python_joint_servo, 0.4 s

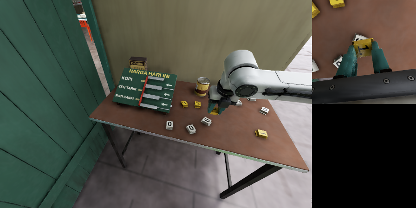R joints 117 86 -99 144 70 -89 -93, 551 -318 92, 7 -17 -98, -86 -52 3, 31. Torso joints 303. Base. Head -49 43. Camera 497 133 476, 48 -55 -68, -75 -66 0
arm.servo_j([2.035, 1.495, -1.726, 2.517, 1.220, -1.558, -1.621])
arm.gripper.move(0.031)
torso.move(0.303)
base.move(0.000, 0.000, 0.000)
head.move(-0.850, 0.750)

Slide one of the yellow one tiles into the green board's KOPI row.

arm.servo_j([1.751, 1.595, -1.730, 2.417, 1.148, -1.529, -2.030])
arm.gripper.move(0.021)
head.move(-0.848, 0.751)
